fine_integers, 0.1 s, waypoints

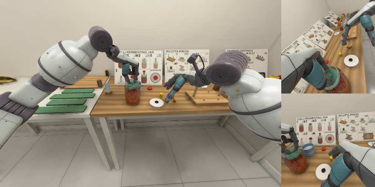R 714 -10 124, -2 57 -82, 100 4 0, 119, tips 21 -14 152, 30 130 154, 6 130 155. L 743 196 151, 3 -4 -100, -84 55 -5, 5, tips 22 -40 153, 24 -74 155, 9 -56 78. Camera 267 22 381, 82 21 -53, 25 -97 0
71386,-972,12400,-18270,-19084,-5794,11900,2136,-1361,15191,2990,12959,15360,579,13026,15451,74312,19635,15101,-14891,27557,-829,490,2168,-3997,15324,2444,-7445,15506,909,-5610,7846

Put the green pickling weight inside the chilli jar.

71400,-973,12385,-18273,-19063,-5823,11900,2124,-1353,15192,2996,12954,15362,572,13023,15453,74293,19600,15187,-14888,27562,-828,0,2367,-4797,15124,2544,-6645,15306,883,-5470,7948
